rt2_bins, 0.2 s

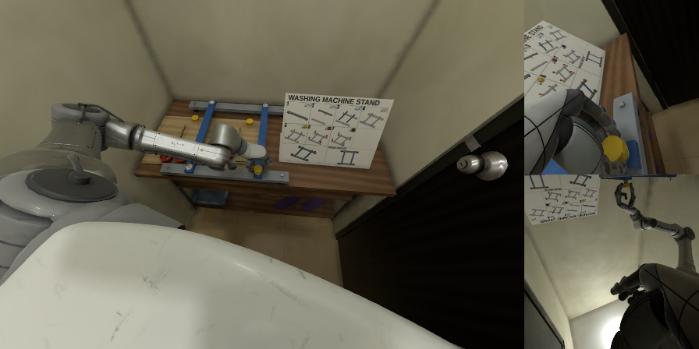R 79 -289 192, 44 -35 82, 51 85 9, 104, tips 9 -10 133, 25 112 135, 7 113 135, -11 113 131. L 497 201 81, 0 1 -100, -62 78 1, 28, tips 15 -28 134, 25 -71 135, 6 -72 135, -11 -44 69. Base. Camera 113 28 719, 49 20 -85, 38 -93 0

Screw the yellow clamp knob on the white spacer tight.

0 128 128 128 128 128 128 0 128 128 128 128 128 128 128 128 128 128 128 128 128 128 128 127 128 70 224 129 127 127 128 130 127 128 129 127 128 128 126 128 128 128
